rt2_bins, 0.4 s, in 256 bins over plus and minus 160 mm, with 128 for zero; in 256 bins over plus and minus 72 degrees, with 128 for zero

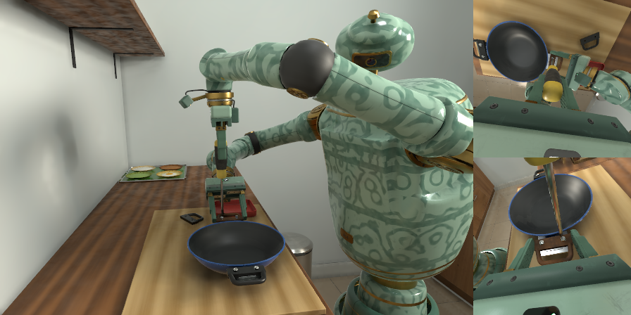R 468 -73 71, 5 82 -57, 100 -7 -1, 71. L 486 -67 245, -2 -2 -100, -12 -99 2, 29. Base. Camera 621 698 384, -22 -96 -19, -97 22 -1

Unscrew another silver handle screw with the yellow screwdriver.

0 128 128 128 128 128 128 113 130 131 128 128 126 40 255 128 128 128
